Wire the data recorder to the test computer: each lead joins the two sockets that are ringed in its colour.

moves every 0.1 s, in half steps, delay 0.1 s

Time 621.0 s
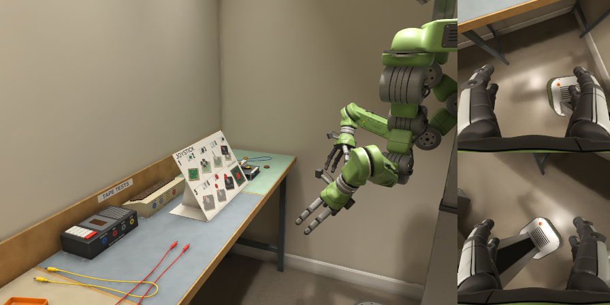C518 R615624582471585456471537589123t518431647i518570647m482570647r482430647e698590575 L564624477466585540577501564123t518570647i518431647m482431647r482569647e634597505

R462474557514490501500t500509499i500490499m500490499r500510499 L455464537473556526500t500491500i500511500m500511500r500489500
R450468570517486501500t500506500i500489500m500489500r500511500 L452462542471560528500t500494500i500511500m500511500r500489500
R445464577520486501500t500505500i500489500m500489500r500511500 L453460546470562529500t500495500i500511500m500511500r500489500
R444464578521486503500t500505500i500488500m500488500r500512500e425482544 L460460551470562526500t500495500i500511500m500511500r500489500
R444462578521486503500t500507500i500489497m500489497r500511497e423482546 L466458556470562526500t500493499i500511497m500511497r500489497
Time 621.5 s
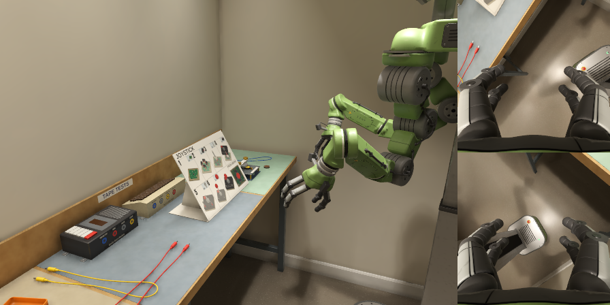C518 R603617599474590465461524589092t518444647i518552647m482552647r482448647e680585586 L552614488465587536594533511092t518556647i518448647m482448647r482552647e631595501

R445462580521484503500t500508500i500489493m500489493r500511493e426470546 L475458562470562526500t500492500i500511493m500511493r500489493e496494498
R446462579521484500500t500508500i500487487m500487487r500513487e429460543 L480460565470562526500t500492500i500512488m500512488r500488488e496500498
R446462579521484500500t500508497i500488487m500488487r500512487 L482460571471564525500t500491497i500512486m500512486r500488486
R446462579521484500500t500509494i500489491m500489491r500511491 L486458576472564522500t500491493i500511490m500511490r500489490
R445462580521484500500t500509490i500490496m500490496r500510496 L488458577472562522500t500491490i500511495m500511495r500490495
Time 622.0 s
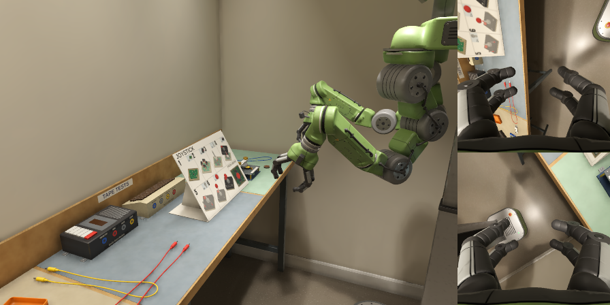C518 R589608619478595477449509585062t518455646i518533635m482533635r482467635e664577596 L545604504464588532574547453063t518545646i518466635m482466635r482534635e629593501

R444462578521484500500t500511487i500491499m500491499r500509499 L489458579470562523500t500490488i500510499m500510499r500490499
R445464577521484500500t500511490i500494499m500494499r500506499 L489458579470564523500t500489490r500490500
R445464577521484500500t500509494i500494499m500494499r500506499 L489458579470564521500t500491494i500505500m500505500r500495500
R445462577520484499500t500507498i500495500m500495500r500505500 L489456579470564521500t500491498i500504500m500504500r500496500
R445462577520484499500t500507499i500496500m500496500r500504500 L489456579470564521500t500492500i500503500m500503500
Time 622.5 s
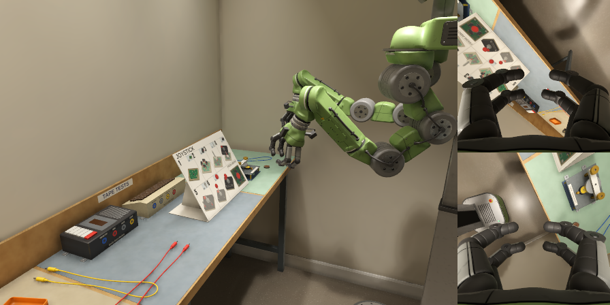C518 R574598641483598491436496577034t518471631i518522631m482522631r482478631e645567609 L542594526464589527522537410034t518529631i518479631m482479631r482520631e623587502

R445464577520484499500t500506500 L489458579472564519500t500495500
R445464577520484499500t500505500 L489458579470564518500t500496500e455470531
R451468569519484497500t500504500e450442533 L489460576470562518500t500500499i500501500m500501500r500499500e451478538
R461472558516488497500t500501499i500497499m500497499r500503499 L491462572473558515500t500497498i500507497m500507497r500493497e456478541
R473480539513492499500t500501500i500500499m500500499r500499500 L494468553479544513500t500498500i500501500m500501500r500499500e468480533
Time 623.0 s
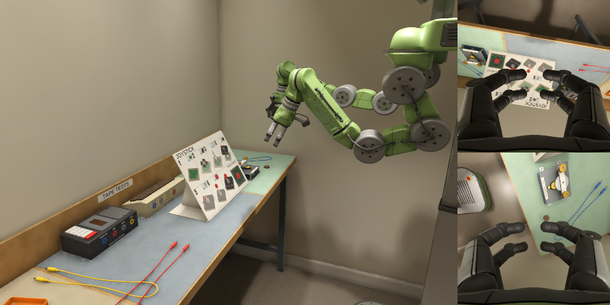C518 R558588664488599505424487563021t518481631i518518631m482518631r482482631e627548621 L537582550464590523456505410022t518520630i518482631m482482631r482518631e610576511

R487490522508494501500t500501500i500501500m500501500r500499500 L499480533487530509500i500499501m500499501r500501501
R497496508r500499500 L502488514494516505500t500499501r500503501
R501496502
Li500499500m500499500r500501500
L502500499
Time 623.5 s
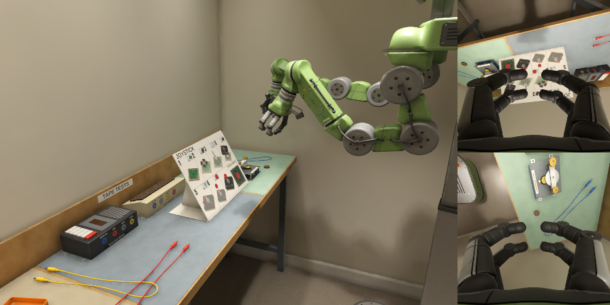C518 R555586669488599509421485560020t518482630i518518630m482518630r482482630e625545622 L537578556463590522440494421020t518518631i518483631m482483631r482517630e608574514

hold
hold
R503498497
R505498496 L506498498
hold
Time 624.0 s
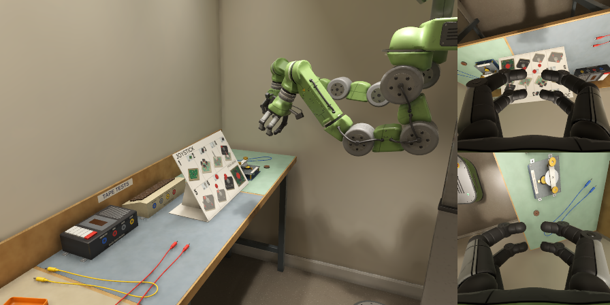C518 R554586669488599510422485560020t518482630i518518630m482518630r482482630e625545622 L536578556463590522440494420020t518518631i518482631m482482631r482518630e608574514

hold
L502498499
hold
B501501501
B505508505
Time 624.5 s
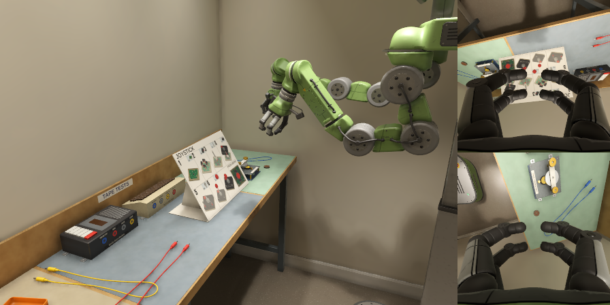C518 R554586669488599510422484560020t518482630i518518630m482518630r482482630e625546622 L537578556463590522440494420020t518518631i518482631m482482631r482518630e608574514

R503498497 B511518511
B517529517
B523539524
B528547529
B531553532
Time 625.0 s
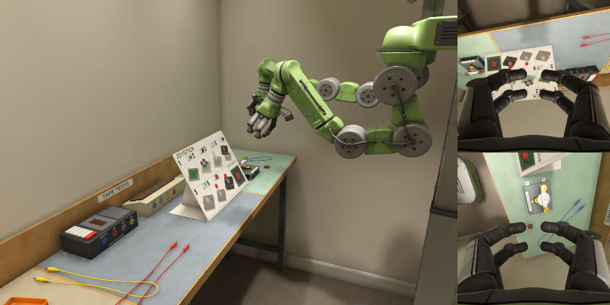C518 R532586655487599508418484555020t518482630i518518630m482518630r482482630e607545614 L521578542461590519445494417020t518518631i518482631m482482631r482518630e596574506

B531555532
B531554532
B529551531
B526545528
B522537523
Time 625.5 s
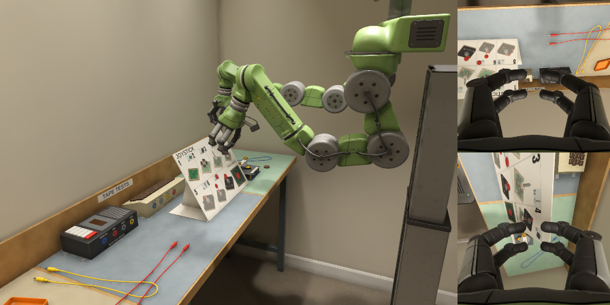C518 R486586622486599507412485545020t518482630i518518630m482518630r482482630e567546592 L488578508460590515455495411020t518518631i518482631m482482631r482518630e570574482

B517528518
B511518511
hold
hold
hold
